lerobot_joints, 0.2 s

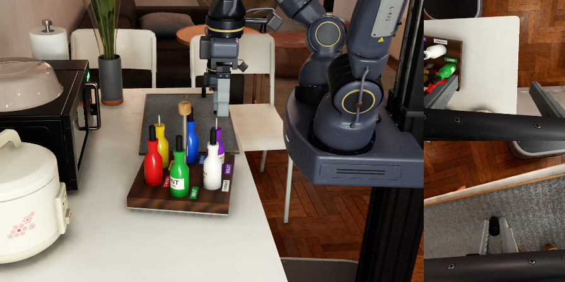R joints 4 43 -32 114 10 19 -34, 373 -357 788, 0 0 -100, 2 100 0, 15. L joints 0 -2 -16 99 -20 78 -12, 349 382 1110, 0 0 -100, 0 100 0, 110. Torso joints 529. Base. Camera 348 1308 1474, 2 -90 -44, -100 -3 2
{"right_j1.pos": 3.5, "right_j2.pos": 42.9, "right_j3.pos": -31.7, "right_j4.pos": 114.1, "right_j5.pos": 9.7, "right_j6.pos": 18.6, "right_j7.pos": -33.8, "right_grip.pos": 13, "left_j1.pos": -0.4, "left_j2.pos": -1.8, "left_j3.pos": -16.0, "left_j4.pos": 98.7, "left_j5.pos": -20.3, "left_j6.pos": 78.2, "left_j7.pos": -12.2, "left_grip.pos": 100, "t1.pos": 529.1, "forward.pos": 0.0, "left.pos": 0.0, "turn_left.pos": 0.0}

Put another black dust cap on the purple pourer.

{"right_j1.pos": -5.1, "right_j2.pos": 38.6, "right_j3.pos": -35.9, "right_j4.pos": 117.1, "right_j5.pos": 8.2, "right_j6.pos": 22.1, "right_j7.pos": -29.9, "right_grip.pos": 9, "left_j1.pos": -0.4, "left_j2.pos": -1.9, "left_j3.pos": -16.0, "left_j4.pos": 98.7, "left_j5.pos": -20.3, "left_j6.pos": 78.2, "left_j7.pos": -12.3, "left_grip.pos": 100, "t1.pos": 529.2, "forward.pos": -0.1, "left.pos": -0.1, "turn_left.pos": 0.0}
